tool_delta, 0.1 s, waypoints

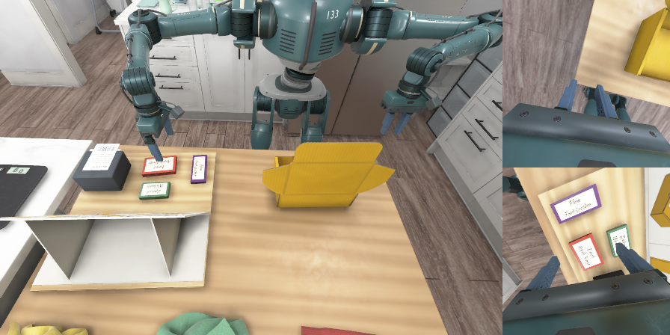R -260 523 523, 4 100 -3, -6 -2 -100, 105. L 454 500 575, 0 99 -15, -100 0 -2, 34. Base. Camera 660, 1 77 64, 100 -2 0

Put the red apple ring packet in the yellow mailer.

R463498510503496482500 L500500500500501500500 B500500500
